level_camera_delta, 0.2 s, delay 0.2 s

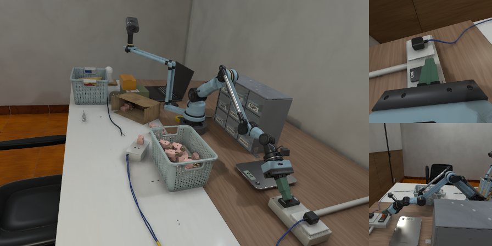R 423 524 624, 23 57 -79, -96 0 -28, 0. Camera 598, 5 42 90, 99 -13 0

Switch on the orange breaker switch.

R514501505501500499500
